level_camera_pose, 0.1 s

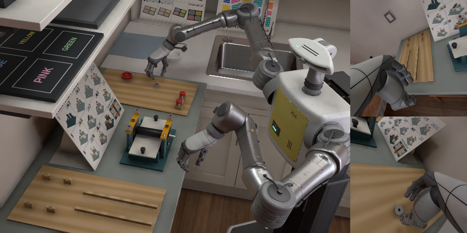R -21 1158 1879, 0 100 0, -88 0 -48, 40, tips 14 23 134, 25 78 135, 7 79 135, -11 44 71. L 120 1052 1135, 0 100 1, 96 0 29, 30, tips 15 -28 134, 25 -74 135, 7 -73 135, -11 -74 131. Base. Camera 1235, 4 60 80, 100 -6 0
R495789720500600500412500452040t500500500i500500500m500500500r500500500 L530763534500600501596500529030t500500500i500500500m500500500r500500500 B500500500

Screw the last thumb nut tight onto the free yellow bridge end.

R494792720500600500412500452040 L530763534500600501596500529029i499499500m500501500
